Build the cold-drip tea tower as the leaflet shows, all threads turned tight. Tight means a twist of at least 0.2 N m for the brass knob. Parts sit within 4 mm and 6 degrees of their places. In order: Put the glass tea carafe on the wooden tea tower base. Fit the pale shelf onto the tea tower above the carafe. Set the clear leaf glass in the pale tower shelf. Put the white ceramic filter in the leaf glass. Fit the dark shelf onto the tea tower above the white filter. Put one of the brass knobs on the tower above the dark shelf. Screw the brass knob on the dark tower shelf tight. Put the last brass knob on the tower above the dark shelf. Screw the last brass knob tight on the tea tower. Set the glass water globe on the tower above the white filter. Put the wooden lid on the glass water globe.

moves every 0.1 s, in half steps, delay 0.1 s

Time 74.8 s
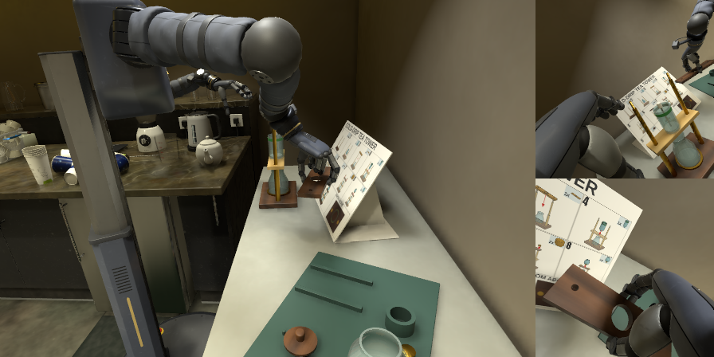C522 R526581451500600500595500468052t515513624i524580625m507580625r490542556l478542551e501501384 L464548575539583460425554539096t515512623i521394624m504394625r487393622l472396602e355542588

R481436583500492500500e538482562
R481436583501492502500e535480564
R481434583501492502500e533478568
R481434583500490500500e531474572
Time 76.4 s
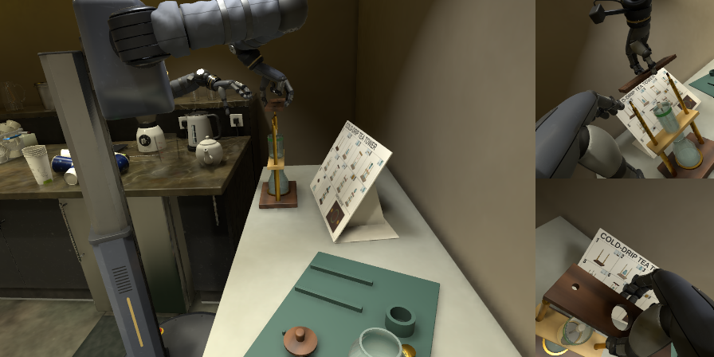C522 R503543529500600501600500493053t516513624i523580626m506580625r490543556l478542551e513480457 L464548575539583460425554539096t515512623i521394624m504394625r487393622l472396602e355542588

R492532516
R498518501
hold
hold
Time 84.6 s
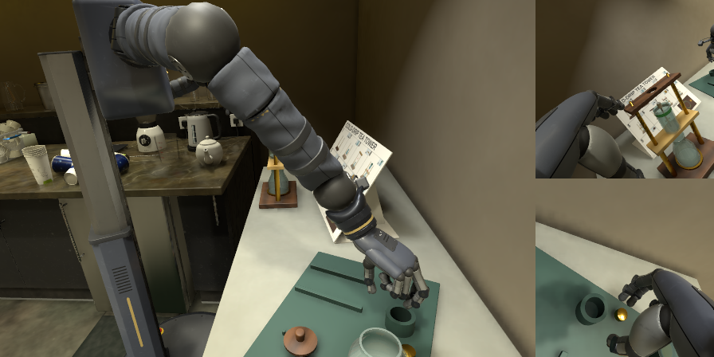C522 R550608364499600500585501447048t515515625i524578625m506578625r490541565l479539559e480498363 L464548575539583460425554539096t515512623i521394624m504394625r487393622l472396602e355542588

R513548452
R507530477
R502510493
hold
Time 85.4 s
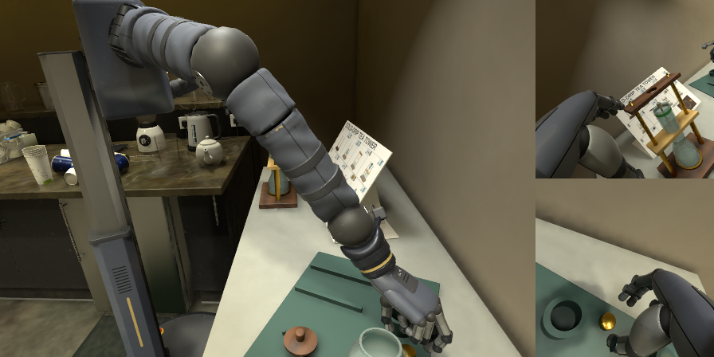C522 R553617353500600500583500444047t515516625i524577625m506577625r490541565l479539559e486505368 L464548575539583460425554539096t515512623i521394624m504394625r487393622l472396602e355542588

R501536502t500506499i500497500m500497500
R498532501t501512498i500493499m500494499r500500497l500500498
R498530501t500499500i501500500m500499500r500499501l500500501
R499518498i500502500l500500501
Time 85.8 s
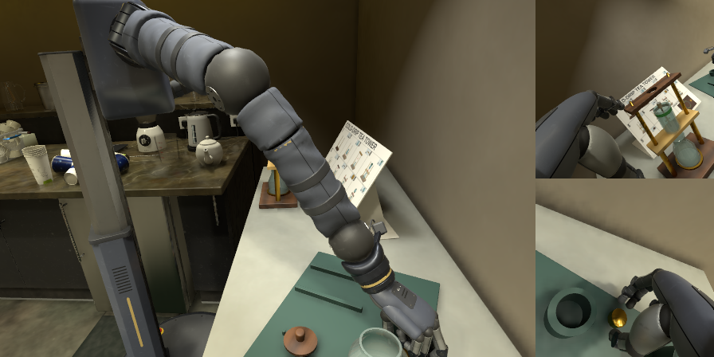C522 R553625353499600500583500444033t515524624i524572625m506573625r490541565l479539559e488512372 L465548575539583460425554539096t515512623i521394624m504394625r487393622l472396602e355542588

R500508500r500500502
hold
Rt500504500i500496500m500496500
Rt500506500
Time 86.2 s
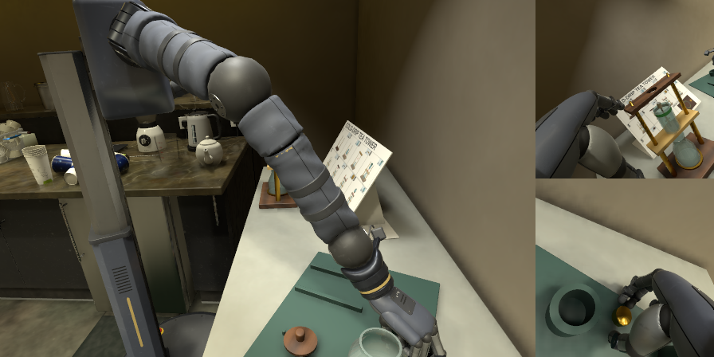C522 R553628353499600499583500444039t515520624i524574625m506574625r490540566l479539560e489514373 L464548575539583460425554539096t515512623i521394624m504394625r487393622l472396602e355542588

Ri500496500m500496500
Rt500504500i500496500m500496500
Rt500504500i500496500m500496500
Rt500504500i500496500m500496500
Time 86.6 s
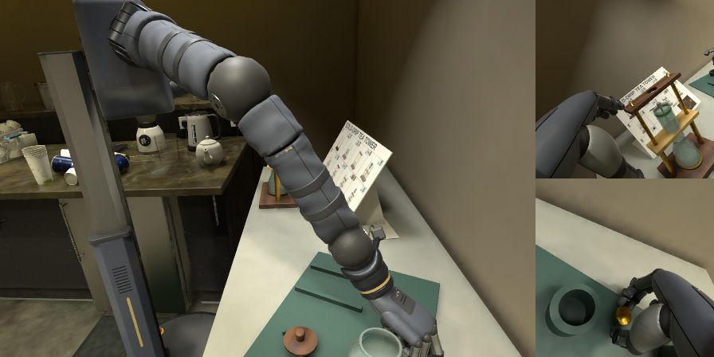C522 R553628353499600499583500444027t515526624i524568625m506568625r490540566l479539560e489514373 L464548575539583460425554539096t515512623i521394624m504394625r487393622l472396602e355542588

Rt500504500i500496500m500496500
Rt500504500i500496500m500495500
Rt500499500i500496500m500501500
Rt500504499i500499500m500499499
Rt501513497i499496499m500495498r500500498l500500498
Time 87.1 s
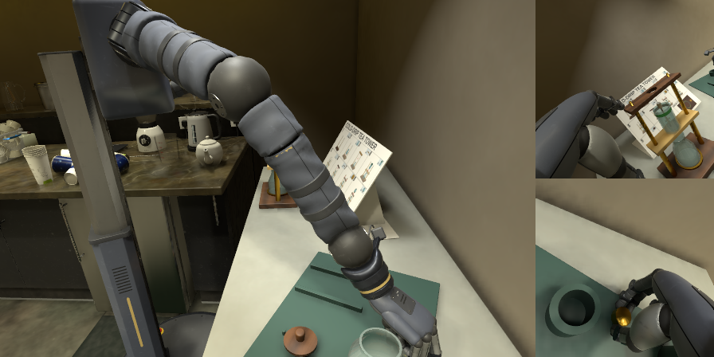C522 R553627353499600499583500444021t515528625i524564626m506565626r490540566l479539560e489514373 L464548575539583460425554539096t515512623i521394624m504394625r487393622l472396602e355542588

Rt501517495i499494498m500492497r500500497l501500497
Rt501513496i499495498m500494498r500500497
Rt501514496i499493498m500493498r500500497l501501497
Rm500492497r500500497
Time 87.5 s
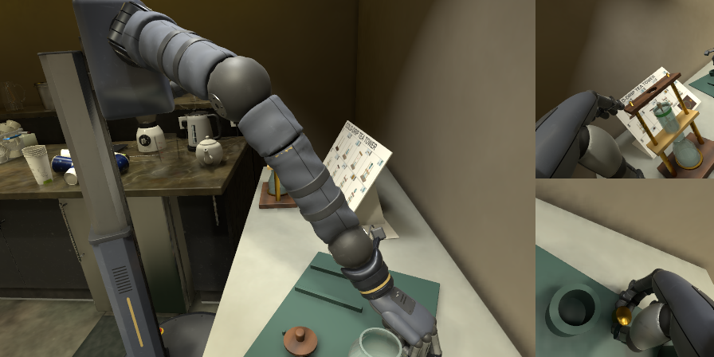C522 R553628353499600499583500444019t515531624i524564625m506565625r490540563l479539557e489514373 L464548575539583460425554539096t515512623i521394624m504394625r487393622l472396602e355542588

Rr500500497l500500498
Rr500500497l500500498
R500496500
R501472502i499494498r500501497l500501498
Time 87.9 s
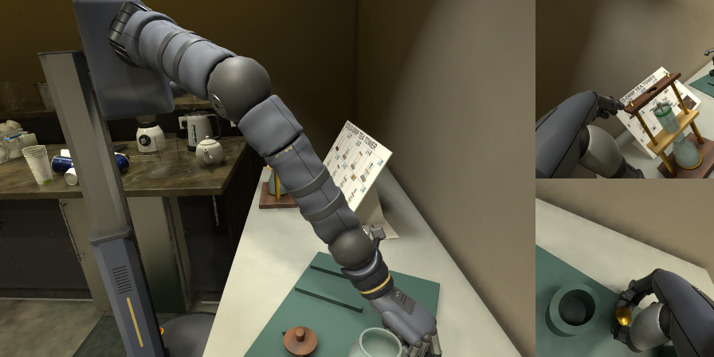C522 R553628353499600499583500444019t515530624i524563625m507564625r490540560l479540554e489514373 L464548575539583460425554539096t515512623i521394624m504394625r487393622l472396602e355542588

R499446508500496500500
R490434536502484499500
R482436565502472499500t501516495i499493498m499492497r500501499l500501498
R480444582500464500500t502518494i499492497m499491496
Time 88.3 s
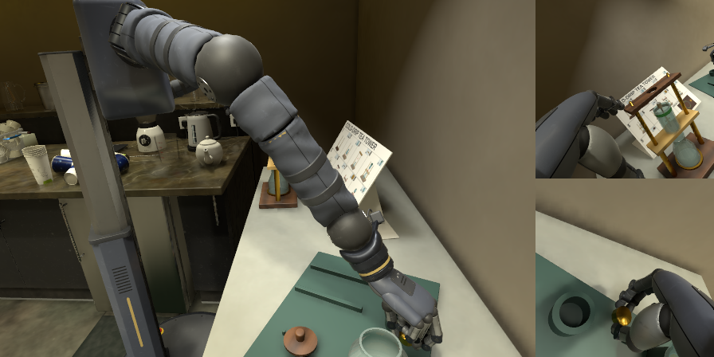C522 R552618356500600500586500448019t515530624i524563625m507564625r490541557l478541552e485505367 L465548575539583460425554539096t515512623i521394624m504394625r487393622l472396602e355542588

R481454586500460500500t502520493i498491497m499490496r499501499
R482462588500460500500r499501499
R484466589503462500500
R482466590503462500500
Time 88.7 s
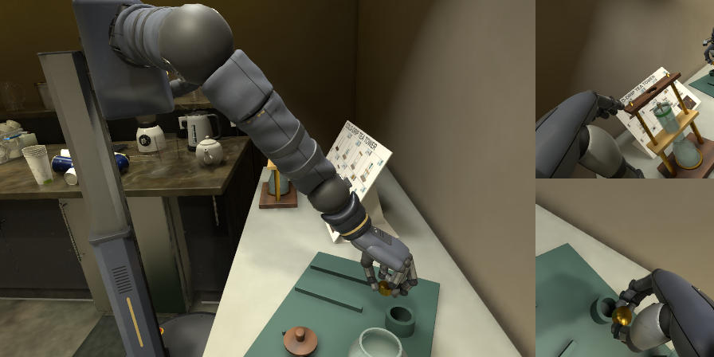C522 R548606374500600499597499474018t516531624i523563625m505564625r490542556l478542551e477497360 L464548575539583460425554539096t515512623i521394624m504394625r487393622l472396602e355542588

R481466589500462500500
R481466589500462500500
R482468590501460502500
R483468592503460500500
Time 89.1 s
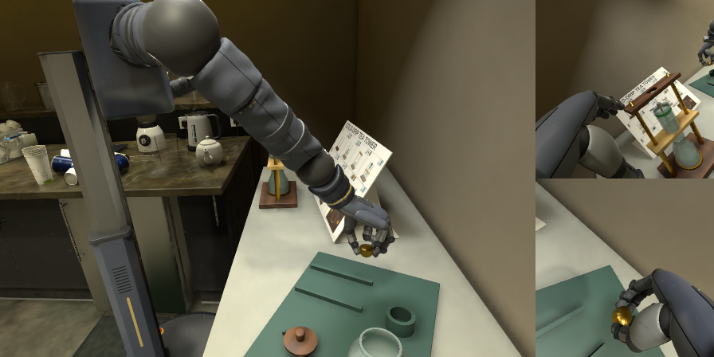C522 R544599394501600499600499503018t516531624i523563625m505564625r490542556l478542551e474495358 L464548575539583460425554539096t515512623i521394624m504394625r487393622l472396602e355542588

R483468592503462500500
R485466591500462500500
R485466591500462500500
R483464592500462500500e520496510
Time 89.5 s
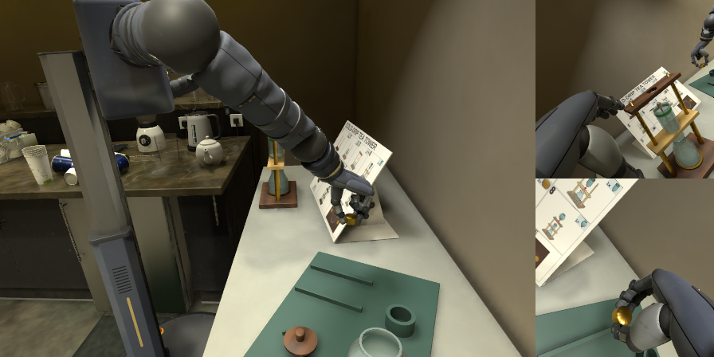C522 R540591414501600500595500532018t516531624i523563625m505564625r490542556l478542551e474494359 L464548575539583460425554539096t515512623i521394624m504394625r487393622l472396602e355542588

R482464593501460502500e528496513
R485464594501460502500e531494517
R485464591500462500500t500519493r500501500
R483464592500462500500
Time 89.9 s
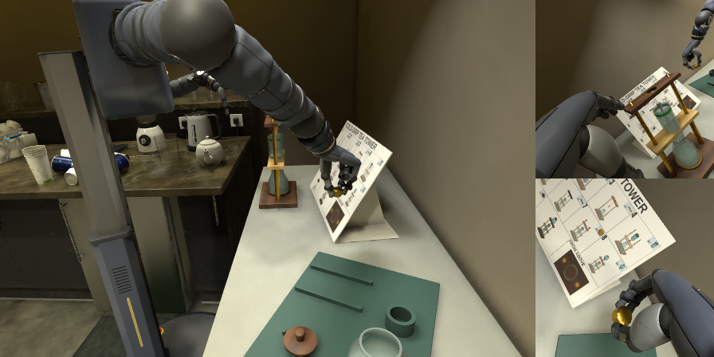C522 R536583434500600500581500558018t516531624i523563625m505564625r490542556l478542551e479494362 L464548575539583460425554539096t515512623i521394624m504394625r487393622l472396602e355542588

R483462592501462502500
R483462592501462502500
R483462592500460500500e551484542
R485462594502460499500e554480549
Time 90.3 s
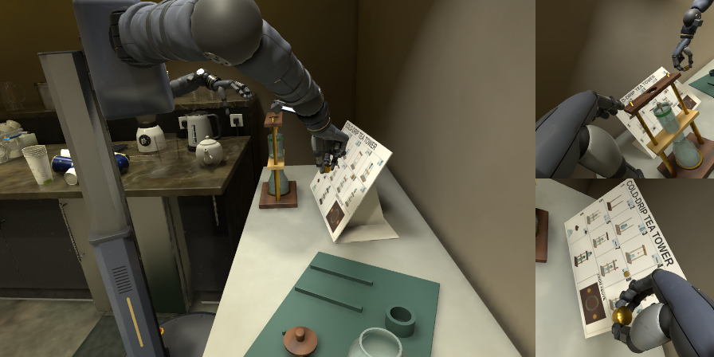C522 R533574454500600500562500579018t515531624i523563625m505564625r490543556l478542551e488493368 L464548575539583460425554539096t515512623i521394624m504394625r487393622l472396602e355542588

R483462592502462499500e551480552
R480462592500462500500e549478559
R480462592501462502500e550478567
R479464593501462502500
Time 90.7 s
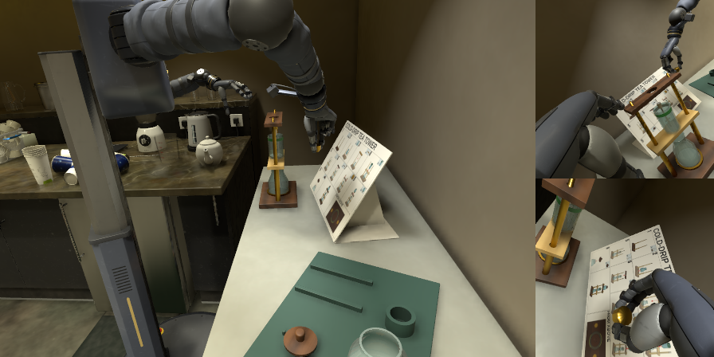C522 R529565474500600500536500593018t515531624i523563625m505564625r490543556l478542551e500488380 L465548575539583460425554539096t515512623i521394624m504394625r487393622l472396602e355542587

R479462593500462500500
R478462591500462500500
R475466591501462502500
R475468591501462502500e533496584
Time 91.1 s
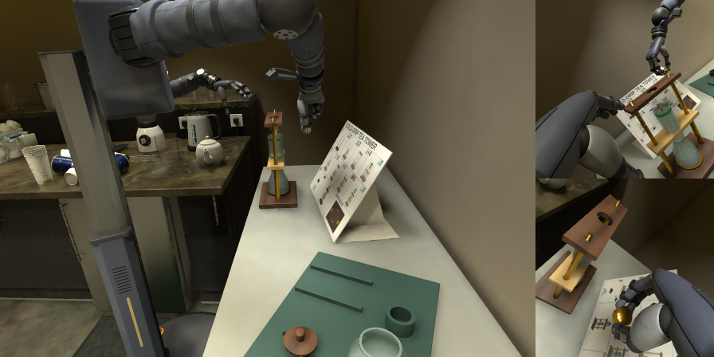C522 R524557494500600500507500600018t515531624i523563625m505564625r490543556l478542551e509485396 L464548575539583460425554539096t515512623i521394624m504394625r487393622l472396602e355542588

R473468592502460499500e528494587
R472468591502460499500
R469470590500462500500
R468472592500462500500
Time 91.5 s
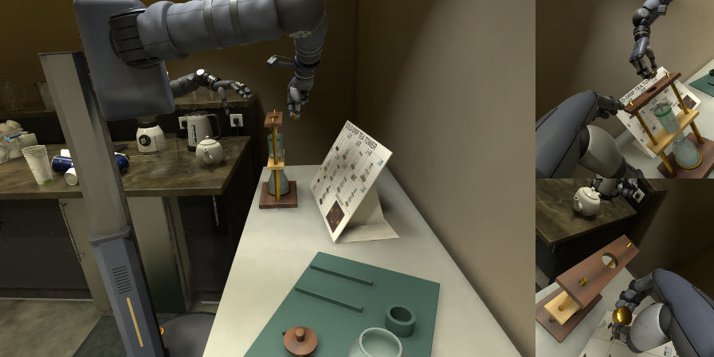C522 R518550514499600500478500597018t515531624i523563625m505564625r490543556l478542551e516485415 L464548575539583460425554539096t515512623i521394624m504394625r487393622l472396602e355543588

R468478592501462502500e507506599
R465480591503462500500
R462484591502462499500
R460492588500464500500
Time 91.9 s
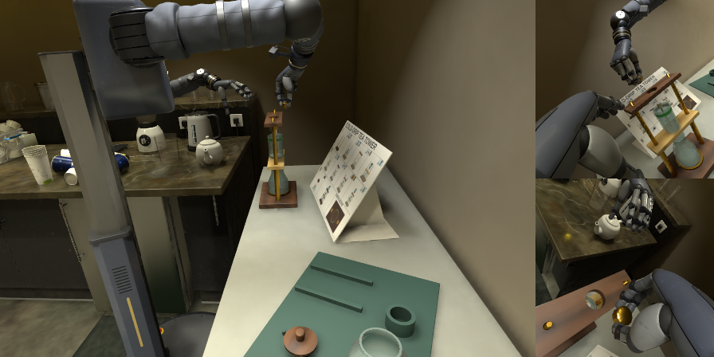C522 R511544534499600500451499587018t515531624i523563625m505564625r490543556l478542551e517487437 L465548575539583460425554539096t515512623i521394624m504394625r487393622l472396602e355542588

R462500581500466500500e478514604
R473518557500476500500e479512577
R485532530502488499500
R496526508
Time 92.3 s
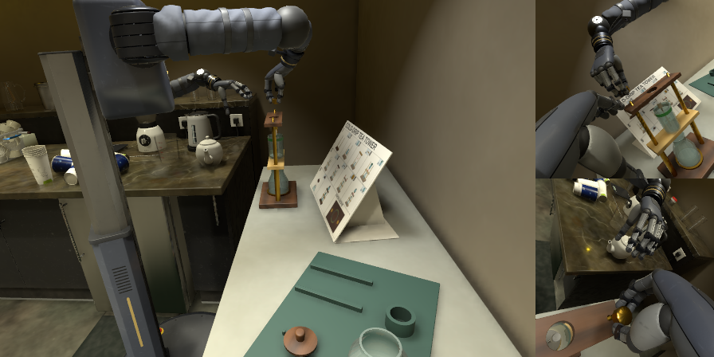C522 R503544551498600500431499572018t515531624i523563625m505564625r490543556l478542551e513490458 L464549575539583460425554539096t515512623i521394624m504394625r487393622l472396602e355542588

R502510499
R502502496500500500500
hold
hold
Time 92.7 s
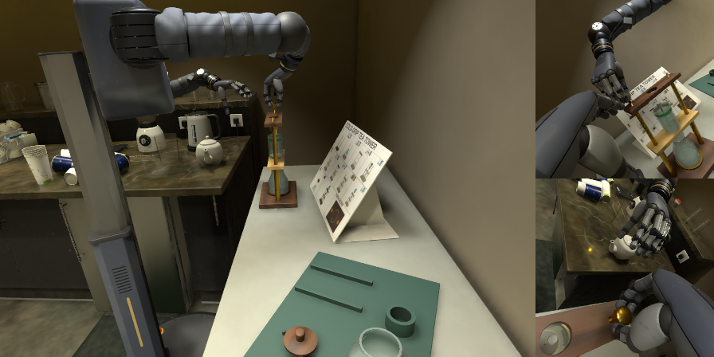C522 R503547552499600500430499571018t515531624i523563625m505564625r490543556l478542551e512492460 L465548574539583460425554539096t515512623i521394624m504394625r487393622l472396602e355543588

hold
hold
R499504496
R501506494502500499500
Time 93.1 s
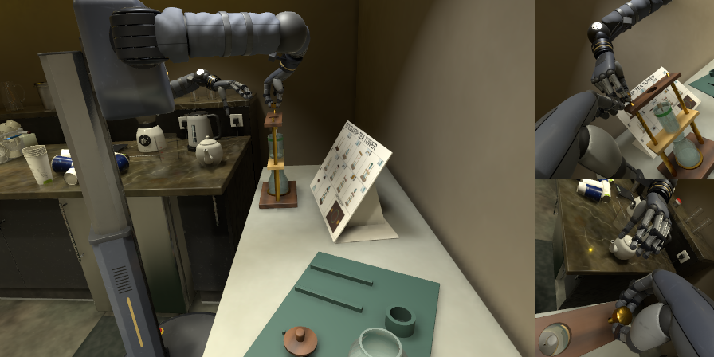C522 R502547553499600500430499571018t515531624i523563625m505564625r490543556l478542551e512492460 L464548575539583460425554539096t515512623i521394624m504394625r487393622l472396602e355543588

R502510496
R500510497t502518494i499490497m500489496
R498508501
hold
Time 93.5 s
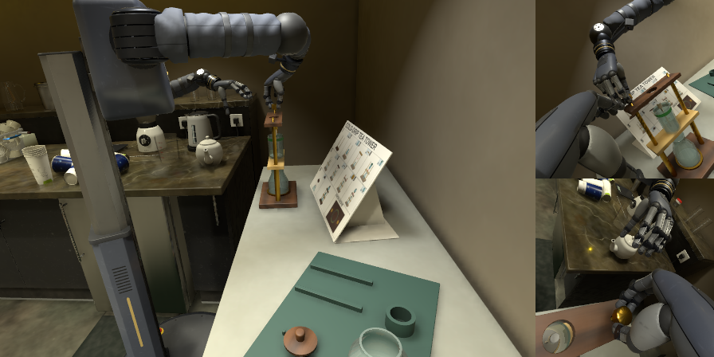C522 R503548552499600501430499571018t515531624i523563625m505564625r490543556l478542551e512493459 L464548575539583460425554539096t515512623i521394624m504394625r487393622l472396602e355543588

R498502501
R497500500
R498500497
hold
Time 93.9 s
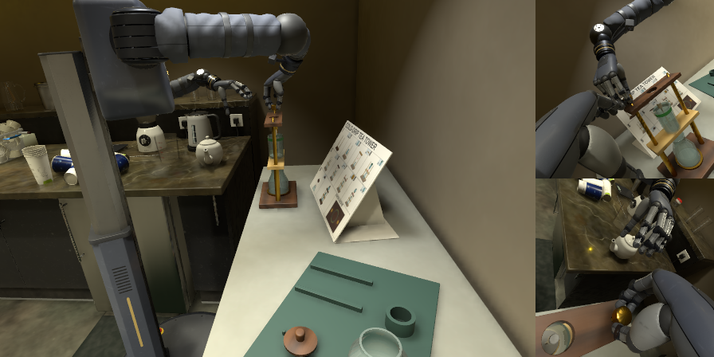C522 R502549552499600500430499571018t515531624i524563625m505564625r490543556l478542551e512493460 L464548575539583460425554539096t515512623i521394624m504394625r487393622l472396602e355543588

hold
R502502499
R502504499
R500504500
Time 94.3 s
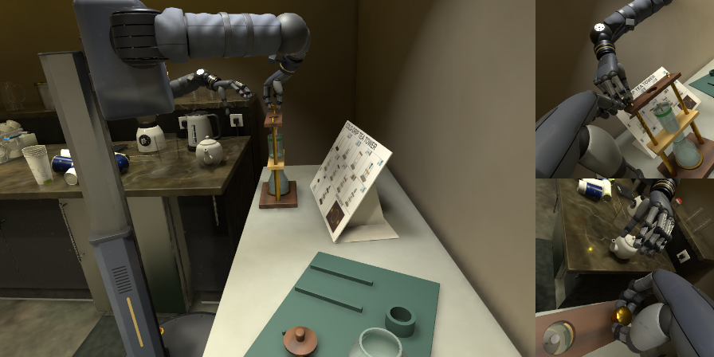C522 R502549552499600501430499571018t515531624i524563625m505564625r490543556l478542551e512493459 L464548575539583460425554539096t515512623i521394624m504394625r487393622l472396602e355543588

hold
hold
R500506500
R500510500
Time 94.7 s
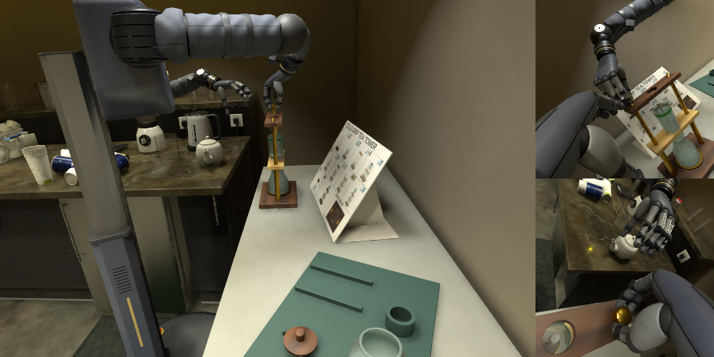C522 R502549552499600501430499571018t515531624i524563625m505564625r490543556l478542551e512493459 L464548575539583460425554539096t515512623i521394624m504394625r487393622l472396602e355543588

R500512500500500497500
R499510498500506497500
R499506498502538499500
R497504500500568500500e513452459 Le500498500
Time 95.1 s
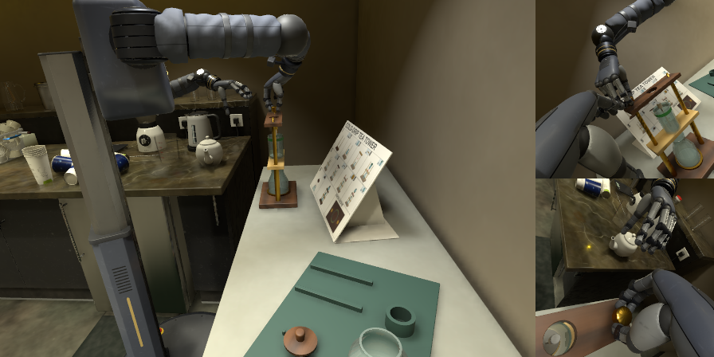C522 R502551552501600501433500575018t515530624i524562625m505564625r490543556l478542551e512494459 L464548575539583460425554539096t515512623i521394624m504394625r487393622l472396602e355543588

R496504498500576500500e507420469
R498506497500570500500
R499506498501564502500e485406510
R499504498501558502500e478412520
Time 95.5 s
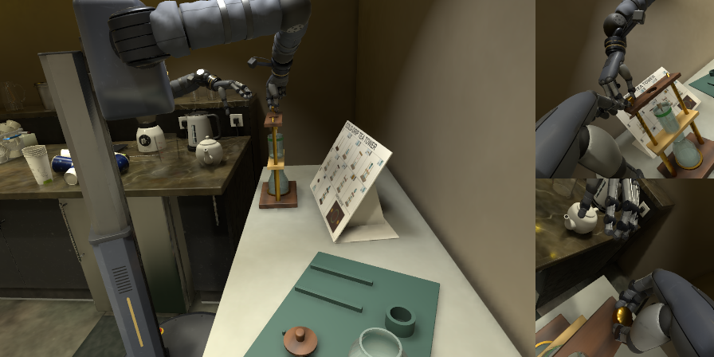C522 R502551552501600501480499598018t514530624i524562625m505564625r490543556l478542551e514480453 L464548575539583460425554539096t515512623i521394624m504394625r487393622l472396602e355543588

R500504500500554500500e479440522
R501504502498552501500e490480516
R500504500498560501500e502518509
R500504503500574500500e506536511
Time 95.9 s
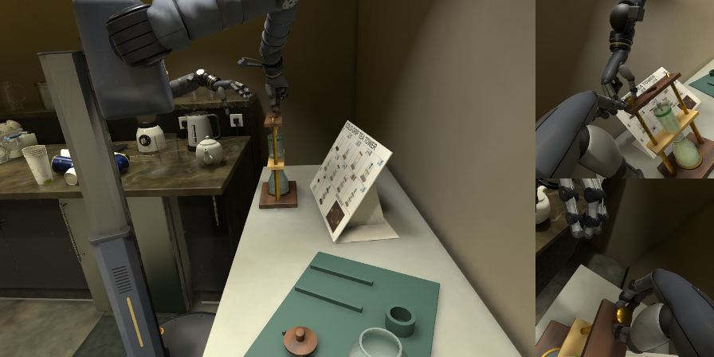C522 R502551552501600500521500598018t514530624i524562625m505564625r490543556l478542551e510468457 L464548575539583460425554539096t515512623i521394624m504394625r487393622l472396602e355542588

R501504502502582499500
R497504500502586499500t504520494
R497506500500590500500e474502561
R498506501500590500500e477530561
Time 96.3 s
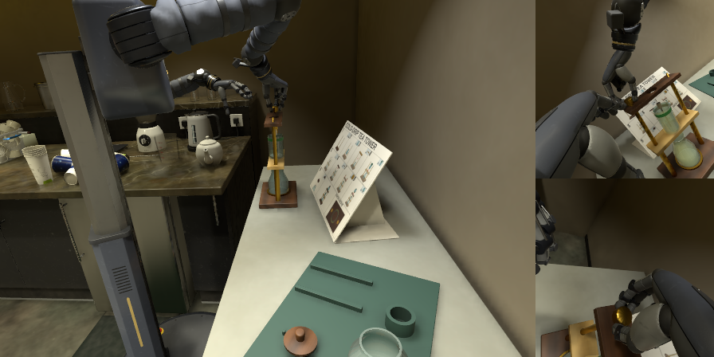C522 R502551552501600501573498568017t514531624i524562625m505564625r490543556l478542551e510473462 L464548575539583460425554539096t515512623i521394624m504394625r487393622l472396602e355542588

R496506501500588500500e483576556
R496504501498588501500e481600553
R498506501498590501500e467604559
R498506501498590501500t504518494
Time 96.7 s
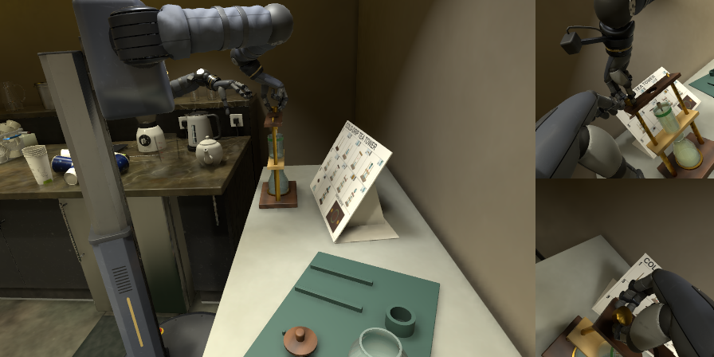C522 R502551552502600500600498500018t514531624i524562625m505564625r490543556l478542551e503492477 L465548574539583460425554539096t515512623i521394624m504394625r487393622l472396602e355543588

R498506501498566501500t502509498i499496499m500495498
R498504501498530501500t499500500i500501500m500501500
Rt500498500i500502500m500501500
Rt500497500i500503500m500502500
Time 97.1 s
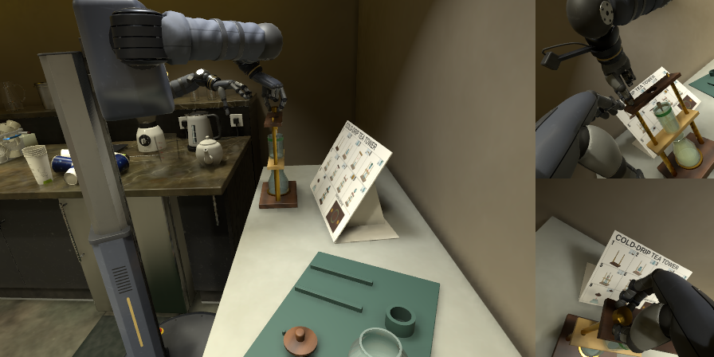C522 R502551553502600499595498470021t514529624i524564625m505566625r490543556l478542551e499496483 L464548575539583460425554539096t515512623i521394624m504394625r487393622l472396602e355543588

Rt501496500i500503500m500503500
Ri500503500m500504500
Rt501497500m500502500r500499502l500499501
Ri500502500r500500504l501497503
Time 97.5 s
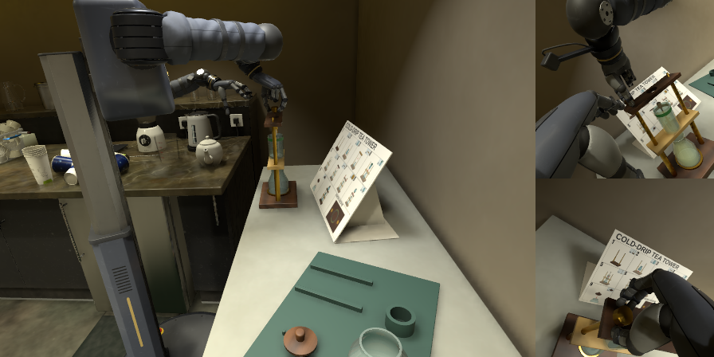C522 R502551553501600499595499470028t514526624i524567625m505569625r490543556l478542551e499496483 L464548575539583460425554539096t515512623i521394624m504394625r487393622l472396602e355543588

R502500499500470500500m501500500r500499504l500499504
R502500499501422502500t500499500l500499503
R503500498501392502500i500501500r500497504l501499506e556504413
R503500495500384500500r500498504
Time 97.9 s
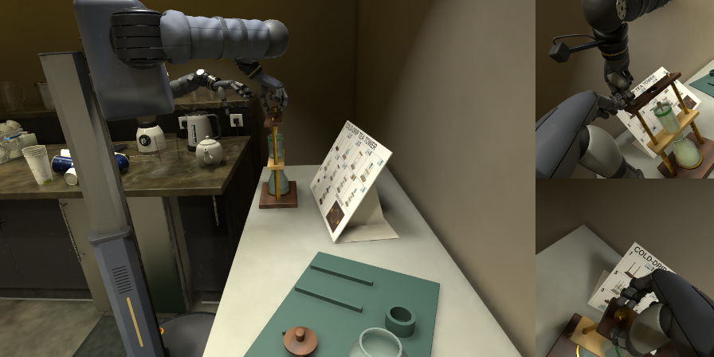C522 R502551553501600500600499507030t515524624i524569625m506570625r490542561l478540555e503494478 L464548575539583460425554539096t515512623i521394624m504394625r487393622l472396602e355543588

R502500496500384500500r500499505
R500500497501382502500r500500502e539492403
R500498500501390502500r500500502
R501498502503406500500
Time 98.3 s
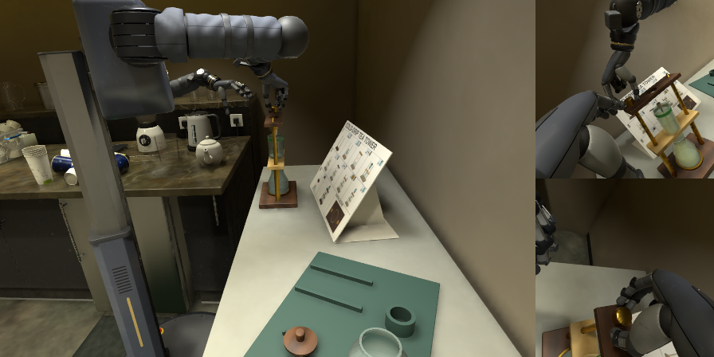C522 R502550552500600499559500581031t515524624i524570625m506570625r490540565l479539559e513495458 L465548575539583460425554539096t515512623i521394624m504394625r487393622l472396602e355542588

R501500502501414502500
R503500500501418502500
R503500500501424502500
R503500500501426502500
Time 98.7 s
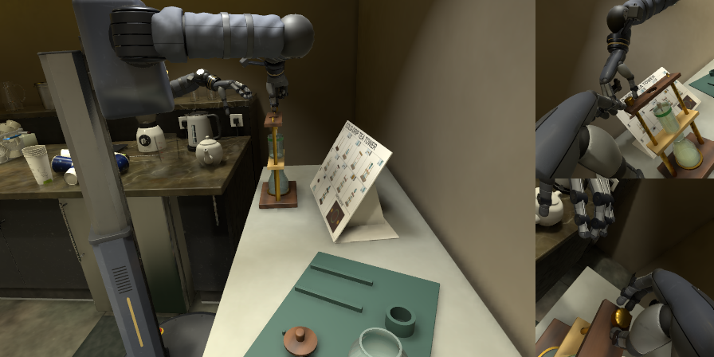C522 R502550552500600500499500600031t515524624i524570625m506570625r490540566l479539559e515495450 L464548575539583460425554539096t515512623i521394624m504394625r487393622l472396602e355542587

R500500500500422500500
R500502500500418500500
R498502501500414500500t500503500i500497500m500497500
R498500501500404500500t500504500i500496500m500495500
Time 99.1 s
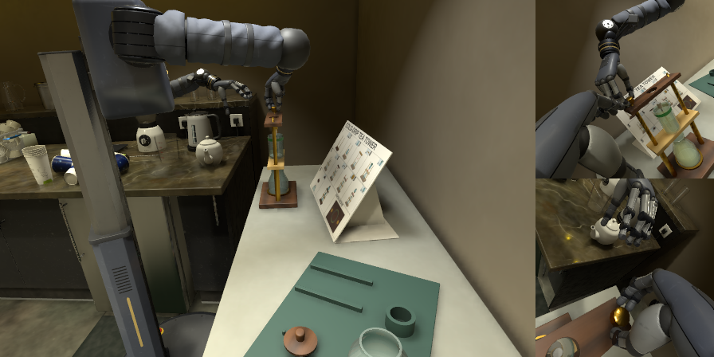C522 R503550552500600499444500583031t515524624i524570625m506570625r490540566l479539559e513501454 L464548575539583460425554539096t515512623i521394624m504394625r487393622l472396602e355542588

R498500501500398500500t500504500i500496500m500495500
R498500501502428499500t500504500i500496500m500495500
R497500500502470499500t500499500i500496500m500495500
Ri500496500
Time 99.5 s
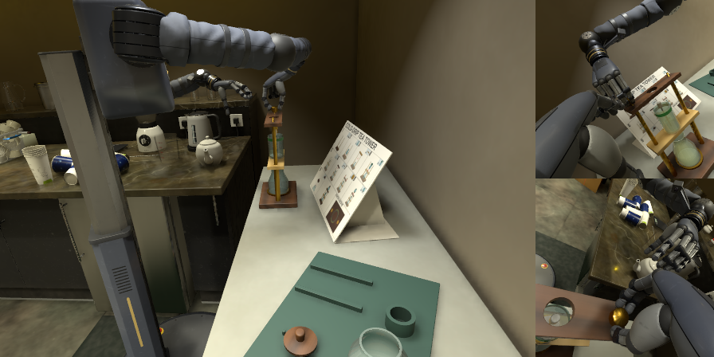C522 R502549553500600500407500538022t515527625i524565625m506563625r490540566l479539559e506503471 L464548575539583460425554539096t515512623i521394624m504394625r487393622l472396602e355542588

Rt500508498i499498499m500498499r500500499
R502504499499530498500t501517496i499496498m500496497r500500497l500500498
R500504500499568498500t502518495i499495498m500494496l501500497
R499502498500586500500t502515496m499495497r500500497e538500412
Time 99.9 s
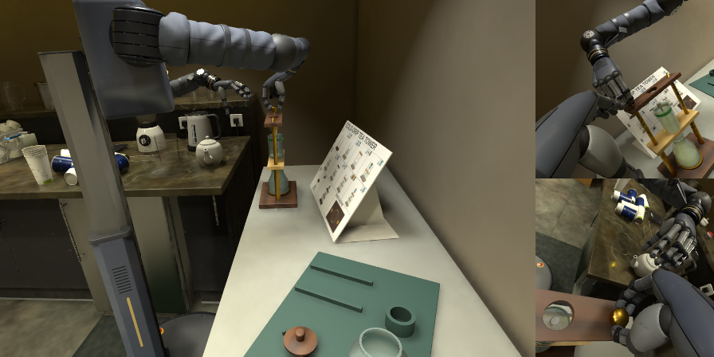C522 R502550553501600499414501551019t514529624i524563625m506561624r490540564l479539558e507503469 L464548575539583460425554539096t515512623i521394624m504394625r487393622l472396602e355542588

R496502498501590502500m499495498r500500497l501501497
R496502498500586500500t504515496i498493498m499494498r500500497
R496502501500582500500t505517495i498492497m500493497r500500497l500500498e517466454
R496502501500580500500t505519494i498490497m500491496r500500497l500500498
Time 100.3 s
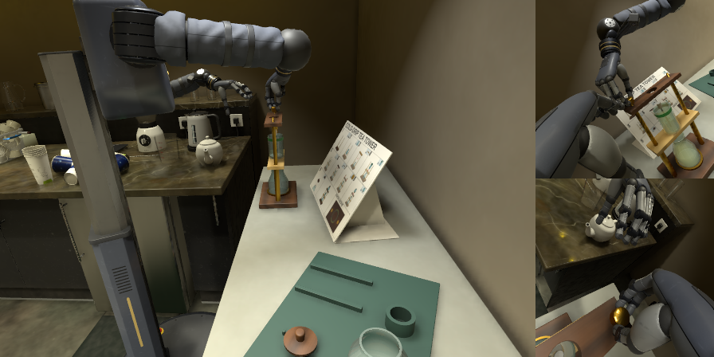C522 R502550552500600499463501593018t513529624i523563625m506561624r490540561l479540555e513502454 L465548575539583460425554539096t515512623i521394624m504394625r487393622l472396602e355542588

R498502501500578500500t505519494m500492497l500500498e505492483
R500502503500580500500r500501498l500501498e497526500
R501500502500586500500i499491497r500501498
R500500503500590497500
